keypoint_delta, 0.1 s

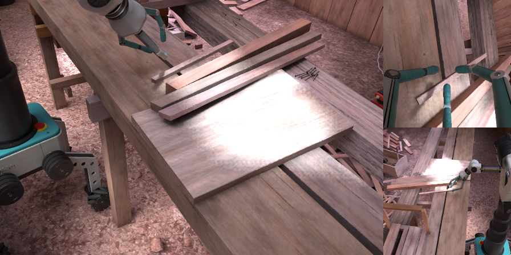R -64 433 847, 38 72 58, 91 -39 -13, 37, tips 0 -25 200, 21 13 200, -22 12 200. Camera 1203, 3 64 77, 100 -5 0

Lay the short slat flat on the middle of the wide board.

R544508525520487513523481495t500500500i500500500m500500500
